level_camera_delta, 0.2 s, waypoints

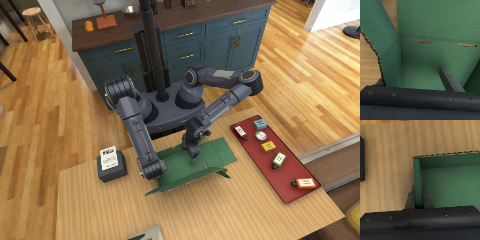R -179 876 390, -15 91 40, 93 0 36, 10. L -12 886 465, -15 98 -8, 36 -2 -93, 86. Base. Camera 901, -5 78 62, 100 6 0

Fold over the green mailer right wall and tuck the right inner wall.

R498516505505500502499 L501508500503500501499 B500500500
